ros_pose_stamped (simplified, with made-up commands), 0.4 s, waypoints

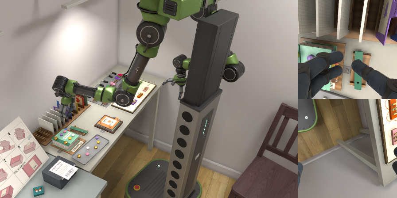R 190 -221 129, 41 0 -91, 91 0 41, 126, tips 0 -75 146, 12 74 147, -12 74 147. L 495 412 112, 0 20 -98, 23 -95 -19, 12, tips 0 15 145, 12 -14 146, -12 -14 146. Base. Camera -586 1140 1179, 47 -66 -59, -78 -62 8
right_pose: {position: {x: 0.1900, y: -0.2209, z: 0.1293}, orientation: {x: 0.692, y: 0.692, z: 0.146, w: 0.148}}
right_gripper: {position: 0.1261}
right_thumb: {thumb_x: 0.0000, thumb_y: -0.0749, thumb_z: 0.1456}
right_index: {index_x: 0.0115, index_y: 0.0737, index_z: 0.1467}
right_middle: {middle_x: -0.0115, middle_y: 0.0737, middle_z: 0.1467}
left_pose: {position: {x: 0.4952, y: 0.4117, z: 0.1125}, orientation: {x: -0.988, y: -0.115, z: -0.011, w: 0.098}}
left_gripper: {position: 0.0116}
left_thumb: {thumb_x: 0.0000, thumb_y: 0.0148, thumb_z: 0.1455}
left_index: {index_x: 0.0115, index_y: -0.0142, index_z: 0.1463}
left_middle: {middle_x: -0.0115, middle_y: -0.0136, middle_z: 0.1461}
base: {forward: 0.0000, left: 0.0000, turn_left: 0.000}

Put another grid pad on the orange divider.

right_pose: {position: {x: 0.1903, y: -0.2206, z: 0.1294}, orientation: {x: 0.692, y: 0.692, z: 0.146, w: 0.147}}
right_index: {index_x: 0.0115, index_y: 0.0736, index_z: 0.1468}
right_middle: {middle_x: -0.0115, middle_y: 0.0736, middle_z: 0.1468}
left_pose: {position: {x: 0.5532, y: 0.5126, z: 0.1222}, orientation: {x: -0.992, y: -0.116, z: -0.031, w: 0.026}}
left_gripper: {position: 0.0118}
left_thumb: {thumb_x: 0.0000, thumb_y: 0.0140, thumb_z: 0.1454}
left_index: {index_x: 0.0115, index_y: -0.0143, index_z: 0.1463}
left_middle: {middle_x: -0.0115, middle_y: -0.0134, middle_z: 0.1461}
